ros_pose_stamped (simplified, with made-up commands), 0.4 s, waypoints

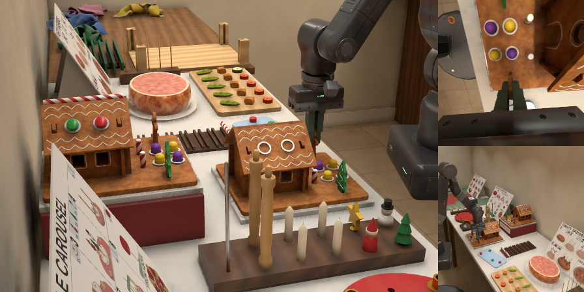R 389 74 76, 0 0 -100, 96 28 0, 6. Base. Camera 562 1266 580, 3 -91 -40, -100 -3 0
pose: {position: {x: 0.3894, y: 0.0744, z: 0.0759}, orientation: {x: 0.600, y: 0.800, z: 0.000, w: 0.001}}
gripper: {position: 0.0059}
base: {forward: 0.0000, left: 0.0000, turn_left: 0.000}

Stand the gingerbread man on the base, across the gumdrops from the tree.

pose: {position: {x: 0.3891, y: 0.0740, z: 0.0707}, orientation: {x: 0.600, y: 0.800, z: 0.001, w: 0.001}}
gripper: {position: 0.0069}
base: {forward: -0.0002, left: -0.0002, turn_left: 0.000}
